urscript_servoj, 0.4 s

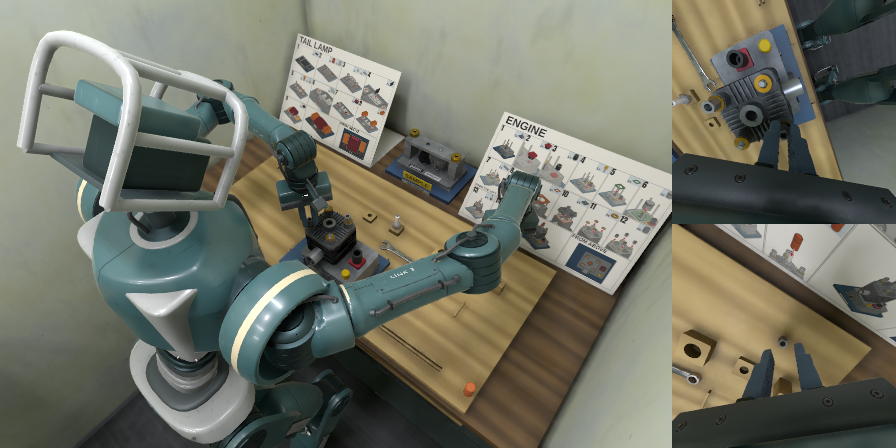R joints 89 30 -114 43 -73 73 -34, 615 -337 70, 0 0 -100, 69 -72 1, 27. L joints 90 18 -83 119 -86 96 -24, 313 9 202, 0 0 -100, -82 58 0, 12. Torso joints 359. Base. Camera -92 -494 947, 45 46 -77, 66 -75 -7
servoj([1.5489, 0.5258, -1.9811, 0.7474, -1.2702, 1.2708, -0.5875]) # right
rq_move(192) # right
servoj([1.5768, 0.3175, -1.4528, 2.0742, -1.5058, 1.6671, -0.4269]) # left
rq_move(227) # left
set_torso([0.359])
set_base([0.000, 0.000, 0.0000])

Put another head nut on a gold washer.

servoj([1.5474, 0.5229, -1.9809, 0.7425, -1.2697, 1.2717, -0.5892]) # right
servoj([1.5530, 0.3243, -1.4349, 2.0760, -1.5245, 1.6892, -1.3805]) # left
rq_move(255) # left
set_base([0.000, 0.000, -0.0002])
